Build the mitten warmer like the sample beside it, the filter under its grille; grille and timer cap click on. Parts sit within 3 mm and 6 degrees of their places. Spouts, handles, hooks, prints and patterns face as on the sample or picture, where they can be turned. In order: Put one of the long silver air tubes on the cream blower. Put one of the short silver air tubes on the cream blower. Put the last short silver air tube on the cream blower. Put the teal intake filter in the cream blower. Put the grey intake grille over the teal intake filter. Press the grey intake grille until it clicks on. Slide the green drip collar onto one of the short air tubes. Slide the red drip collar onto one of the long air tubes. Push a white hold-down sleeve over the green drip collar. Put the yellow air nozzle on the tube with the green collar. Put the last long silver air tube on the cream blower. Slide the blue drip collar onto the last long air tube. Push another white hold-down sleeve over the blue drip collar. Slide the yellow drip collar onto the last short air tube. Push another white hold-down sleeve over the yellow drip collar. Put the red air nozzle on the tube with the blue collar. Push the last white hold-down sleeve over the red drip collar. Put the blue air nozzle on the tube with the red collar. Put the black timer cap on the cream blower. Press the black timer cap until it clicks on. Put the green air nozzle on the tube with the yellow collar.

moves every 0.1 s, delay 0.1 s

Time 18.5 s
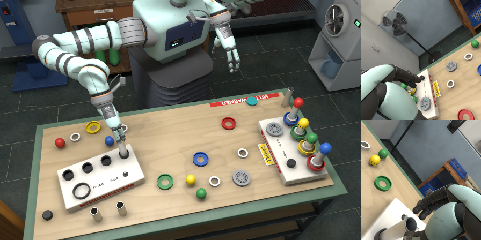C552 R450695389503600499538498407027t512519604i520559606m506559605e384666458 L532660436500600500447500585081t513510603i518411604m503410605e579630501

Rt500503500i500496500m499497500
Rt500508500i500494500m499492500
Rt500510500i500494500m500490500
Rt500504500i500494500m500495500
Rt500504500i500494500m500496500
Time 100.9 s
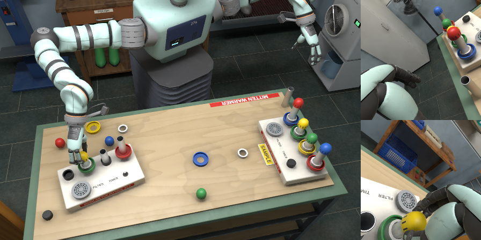C552 R421706375498600496482496402025t513520604i520557605m505557605e383661461 L613684471500600500447500585081t513510603i518411604m503410605e621654561

R499503500t500505499i500497499m500498499 L513498502
R499495500t500499500i500501500m500501500 L524498503
R500486500t500499500i500501500m500501500 L533498504
R503476502t500499500i500502500m500502500 L538498506
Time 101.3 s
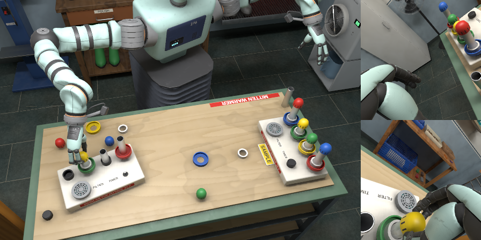C552 R421704375498600497482497402028t513518604i520558605m505558605e383661461 L621684471500600500447500585081t513510603i518411604m503410605e621655563

R510472506500499500500t500501500i500501500m500501500 L537499508
R524477513500497500500t500498500i500504500m500503500 L528499507
R538484518500494500500e506498490 L519499504
R546489520500491500500m501503500 L509499502
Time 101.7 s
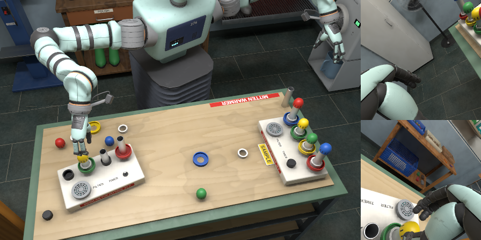C552 R429695378498600496485496401031t513517604i520561605m505560605e384660460 L635684474500600500447500585081t513510603i518411604m503410605e620656566

R549492521500488500500
R550494522501487500500
R550496523501486500500
R550498523501485500500
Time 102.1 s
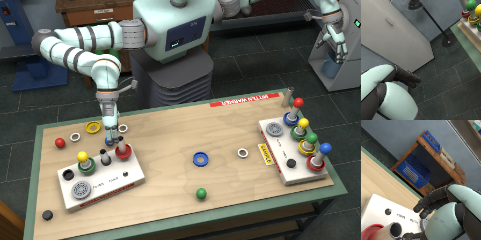C552 R451692387498600496503496400034t513516604i520563605m506562605e387658455 L636684474500600500447500585081t513510603i518411604m503410605e620656566

R551498522501484499500
R551498522501483499500
R551499523500483499500
R551499523500483500500e525484479
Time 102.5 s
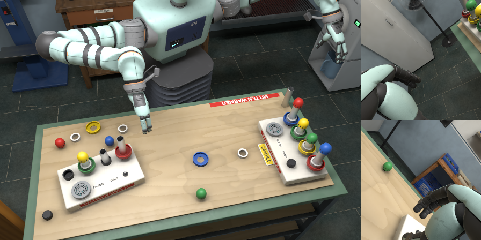C552 R473692397498600497528497404034t513516604i520563605m506562605e395653446 L636684474500600500447500585081t513510603i518411604m503410605e620656566

R550499522501483500500
R550499522501482499500
R550501523501481499500
R550501522501481499500
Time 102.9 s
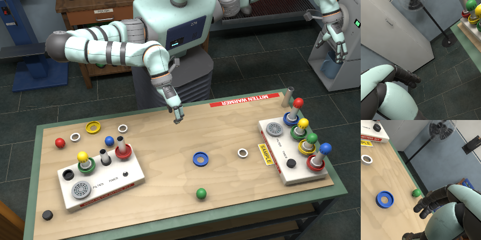C552 R496692407499600497552498415034t513516604i520563605m506562605e407647437 L636684474500600500447500585081t513510603i518411604m503410605e620656567

R551500522501482499500
R550501522501482499500
R550501522500481499500e543494486
R550501522500481499500
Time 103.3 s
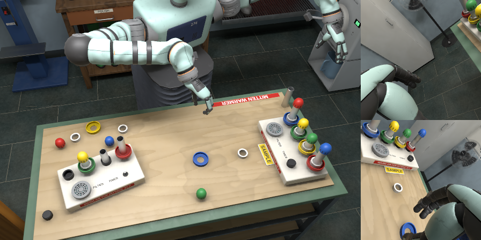C552 R518693417499600498574499433034t513516604i520563605m506562605e424643429 L636684474500600500447500585081t513510603i518411604m503410605e620656567

R550501522501482499500
R550501522501482499500
R551501522500482499500
R551502522500482499500
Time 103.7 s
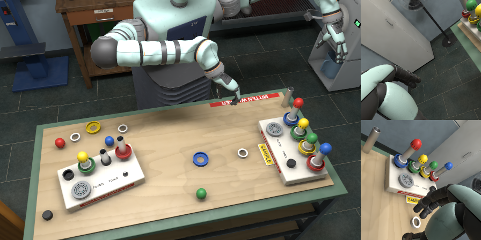C552 R541694426499600499590500456034t513516604i520563605m506562605e444642425 L636684474500600500447500585081t513510603i518411604m503410605e620656567

R550502521501482499500
R550502521501483499500
R550503522500484499500
R549503522500484499500
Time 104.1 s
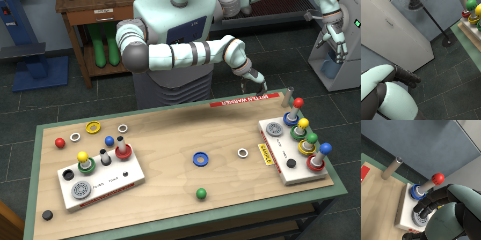C552 R564695436499600499598501481034t513516604i520563605m506562605e466646424 L637684474500600500447500585081t513510603i518411604m503410605e620656567

R549503521500484498500e550518513
R550505521501485498500e550520518
R549505521501486499500
R547507520500487499500
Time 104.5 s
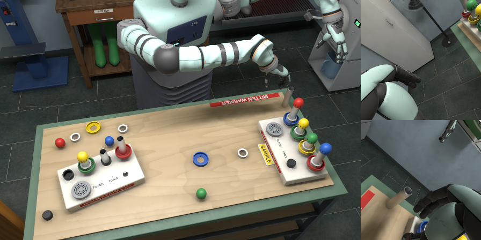C552 R586698446499600500600501505034t513516604i520563605m506562605e488653430 L637684474500600500447500584081t513510603i518411604m503410605e620656567

R543510518500489498500
R530511513500492498500
R517511507499495499500
R506506503
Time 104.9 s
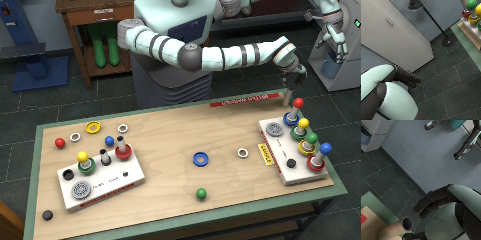C552 R603702453499600501598501520034t513516604i520563605m506562605e507663443 L637684474500600500447500585081t513510603i518411604m503410605e620656567

R500501501
R498499500500500499500
hold
R499500501
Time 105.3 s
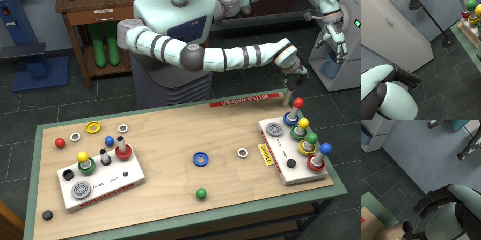C552 R604704453500600500598500521034t513516604i520563605m506562605e509665445 L636684474500600500447500585081t513510603i518411604m503410605e620656567

R499506501
R498512500500499499500t500503500i500497500m500498500
R497514500t500505500i500494500m500496500
R498513500t500505500m500496500
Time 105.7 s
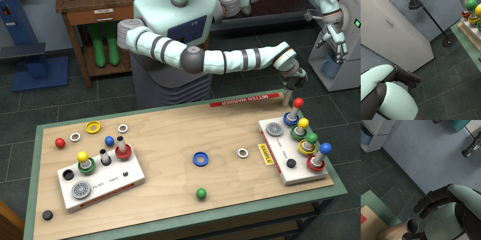C552 R604708453500600500598500522031t513517604i520561605m506561605e509667444 L637684474500600500447500585081t513510603i518411604m503410605e620656567

R498507500t500504500i500494500m500496500
Rt500504500i500494500m500496500
R498498501i500494500m500496500
Rt500504500m500496500
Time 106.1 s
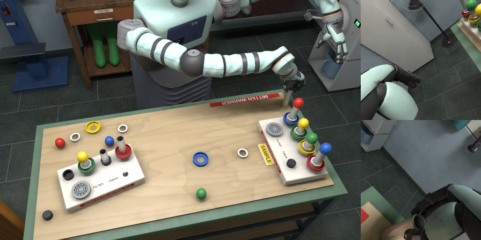C552 R604711453500600500598500522021t513522604i521554606m506556605e508669443 L637684474500600500447500585081t513510603i518411604m503410605e620656567

Rt500499500i499500499m500495500
Rt500501500i499497499m499500500
Rt501508498i499494499m500498499
Rt501516496i499491498m500496498
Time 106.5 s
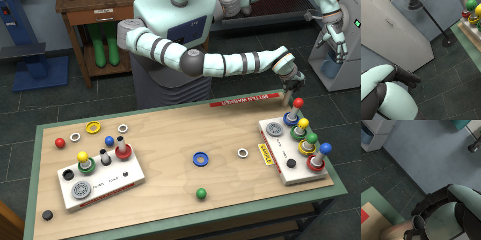C552 R604711453500600500598500522020t513521605i520552605m505554605e508669444 L637684474500600500447500585081t513510603i518411604m503410605e620656567

R497499500t502519494i498490497m500493497
R496499500
Rt502518495i498489497m499492497
hold
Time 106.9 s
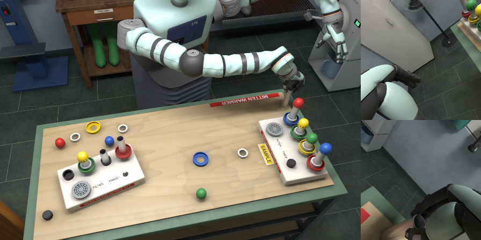C552 R604711453501600500598499522016t512524604i520552606m505554605e508669443 L637684474500600500447500585081t513510603i518411604m503410605e620656567

Ri498489496
hold
R495496499
R490490497
R481485493500502500500e485488486
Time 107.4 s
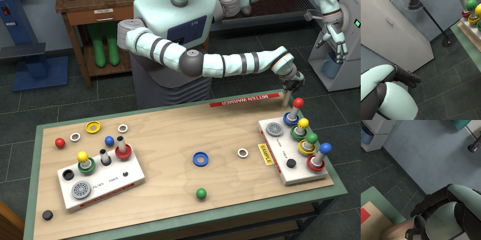C552 R603711453500600500598500522016t512524605i520551606m505553605e507669442 L637684474500600500447500585081t513510603i518411604m503410605e620656567

R467482488500504500500e472482476
R456482483500507500500
R450483480500510500500
R449484480500513501500
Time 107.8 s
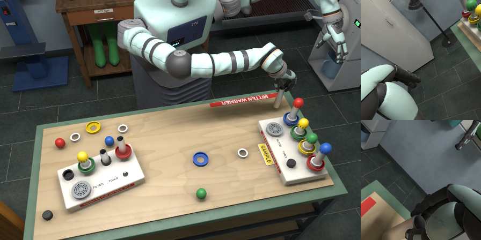C552 R591704447501600500599499516016t512523605i520551606m505553605e495661432 L637684474500600500447500585081t513510603i518411604m503410605e620656567

R449484480501514501500
R450485480501515501500
R450485479500516501500e453479493 Le501502497
R449485479500516501500e453480497
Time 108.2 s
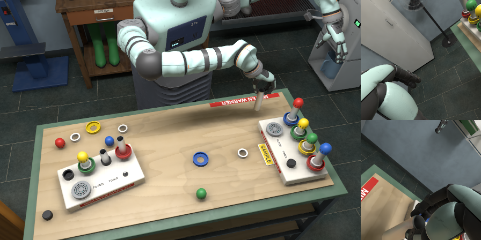C552 R569698438501600500600499494016t512523605i520551606m505553605e473652424 L637684474500600500447500585081t513510603i518411604m503410605e620656567

R448486479500517501500
R449486479500517501500
R449485480501518501500
R449486480501518501500t504518494
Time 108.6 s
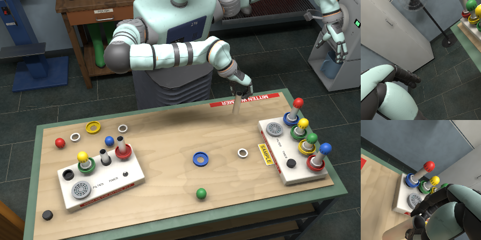C552 R547692429501600500595498469016t512523605i520551606m505553605e451644423 L636684474500600500447500585081t513510603i518411604m503410605e620656567

R449486479500518501500
R449486479500519501500
R449486479500519501500
R449487479500519501500
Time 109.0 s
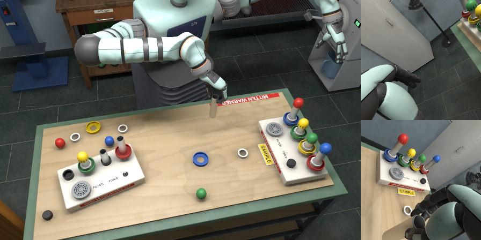C552 R525687420501600500583499444016t513524604i520551606m505553605e430642427 L636684474500600500447500585081t513510603i518411604m503410605e620656567

R450487480500520501500
R450487480500520501500
R451487480500519501500
R451488479500519501500
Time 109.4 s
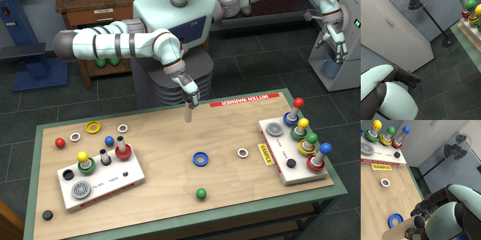C552 R503682410501600500563499422016t513524604i520551606m505553605e413644435 L636684474500600500447500585081t513510603i518411604m503410605e620656567

R451488479500519501500
R450488480500519501500
R450488480500520501500
R450488480500520501500
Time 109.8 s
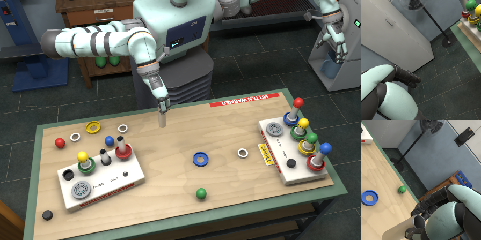C552 R482677401501600500539500408016t513524604i520551606m505553605e401648442 L636684474500600500447500585081t513510603i518411604m503410605e620656567

R449489479499519501500
R449490479499519501500t501518494
R449490479500519501500
R448491479500519501500
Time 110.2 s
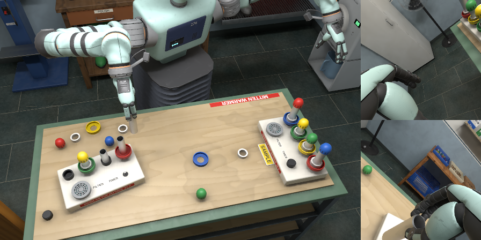C552 R460673392501600500510500401016t513524604i520551606m505553605e393653448 L636684474500600500447500585081t513510603i518411604m503410605e620656567

R448492479500519501500
R449494479500518501500
R449496479499517501500
R448499480499517501500e497506501
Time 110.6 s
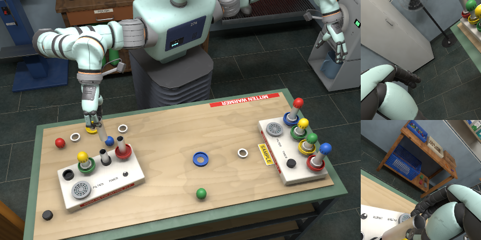C552 R437670382501600500482501402016t511524604i520551606m505553605e390655452 L636684474500600500447500585081t513510603i518411604m503410605e620656566

R448503480499517501500
R452510481499516501500
R458522483500515501500
R468533488500514501500
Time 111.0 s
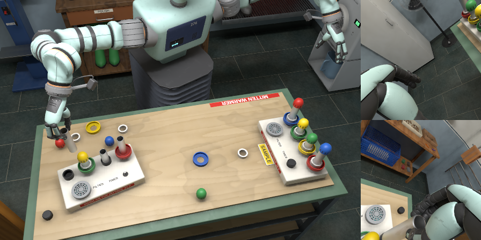C552 R415673373501600500459500409016t511524604i520551606m505553605e388657453 L636684474500600500447500585081t513510603i518411604m503410605e620656566

R481541493499513501500
R491540497499511500500
R497530500500508500500
R499517502500505500500t504518494
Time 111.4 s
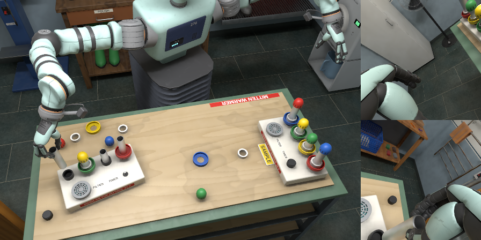C552 R406690368501600500442500419016t511524604i520551606m505553605e387658455 L636684474500600500447500585081t513510603i518411604m503410605e620656566

R500506502t504515495i498491497m501494498
Rt503513496i499492497m501495498
hold
hold
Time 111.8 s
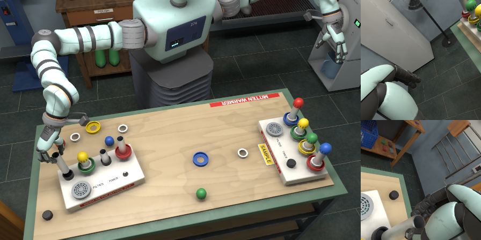C552 R406695368500600500438500421016t513523604i520551606m505553605e387658455 L636684474500600500447500585081t513510603i518411604m503410605e620656566

hold
hold
R501497501
R502497501
hold
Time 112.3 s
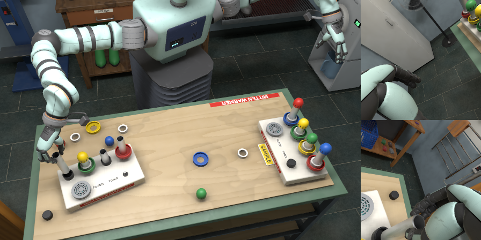C552 R406695368501600500438500421016t513524604i521551605m506554605e387658455 L636684474500600500447500585081t513510603i518411604m503410605e620656566

hold
R500501501499500501500
R500503501
R501503500
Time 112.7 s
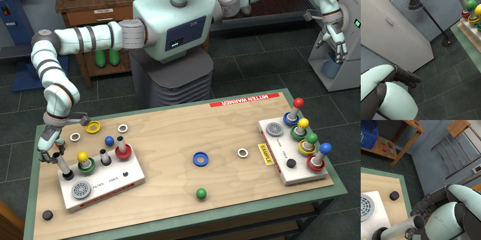C552 R406695368500600499438499421016t513524604i521551605m506554605e387658455 L636684474500600500447500585081t513510603i518411604m503410605e620656566

R501503500499500501500
R501504501
R500505501
R499506501
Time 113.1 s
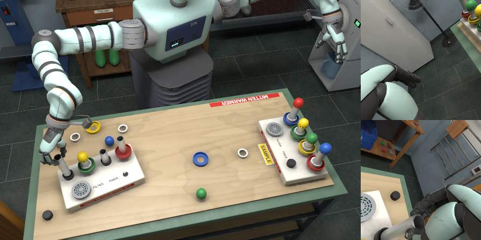C552 R407698368499600498438498421016t513524604i521551605m506554605e387658454 L636684474500600500447500585081t513510603i518411604m503410605e620656566

R500506501
R500505501t503514496
Rt503516496i498491498m499494498
R499502501t503517495i497490497m499493497
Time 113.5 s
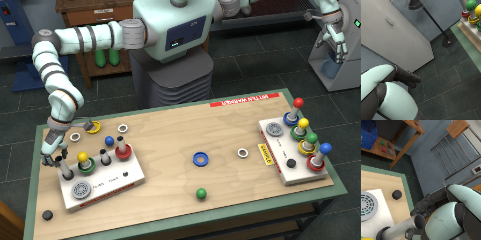C552 R407700368499600498438498421016t513524604i521551605m506554605e387658454 L636684474500600500447500585081t513510603i518411604m503410605e620656566

Rt503518494
Rt502513496i498492497m500494498
Rt501505499i500497499m500498500
Rt500499500i501500500m500501500
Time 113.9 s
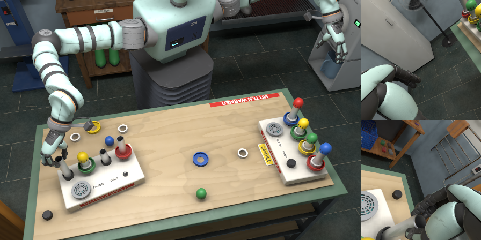C552 R407700368499600498438498421016t513524604i520552606m505553605e387658454 L636684474500600500447500585081t513510603i518411604m503410605e620656566

Rt500499500i501501500m500502500
Rt500498500i500502500m500502500
Rt500498500i500503500m500503500
Rt500496500i500504500m500504500
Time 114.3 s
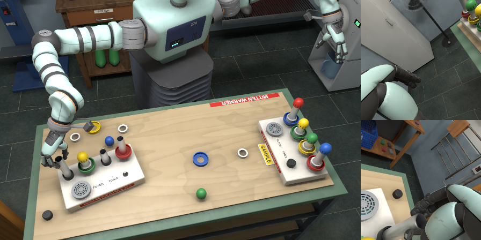C552 R407701368499600498438498421020t513522604i521553606m505555605e387658455 L636684474500600500447500585081t513510603i518411604m503410605e620656566

Rm500502500
Rt500499500i499505500
Ri499503499
R500497501m500501500
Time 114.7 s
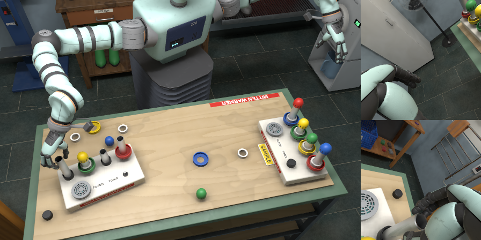C552 R407701368499600498438498421027t513519604i521558606m505558605e387658455 L636684474500600500447500585081t513510603i518411604m503410605e620656566

R500492501
R500487502
R500485502
R499485502
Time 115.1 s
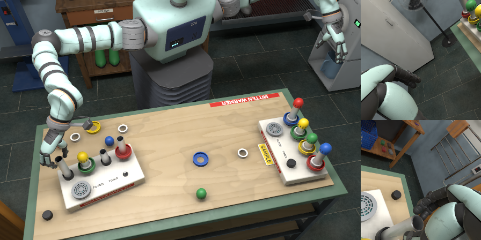C552 R407698368499600498438498421028t513519604i520560605m505559605e387658455 L636684474500600500447500585081t513510603i518411604m503410605e620656566

R500490501
R500496501
hold
Rt500503500i500498500m500498500
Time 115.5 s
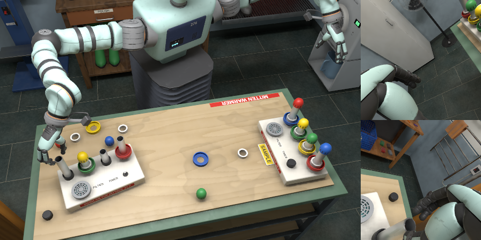C552 R406695368499600498438498421028t513519604i520560605m505559605e387658454 L636684474500600500447500585081t513510603i518411604m503410605e620656566

Rt500508500i500493500m500492500
Rt500511500i500489500m500489500
Rt500505499i499498500m500498499
Rt502519493i498492497m500492496
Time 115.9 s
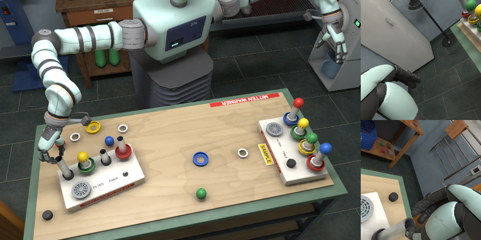C552 R406695368499600498438498421012t513527604i521552605m505551605e387658455 L636684474500600500447500585081t513510603i518411604m503410605e620656566

Rt500502500i500497500m500497500
Rt501510497i499494499m500494499
Rt502519490i498489496m499490496
Rt499495502i500500501m500501501
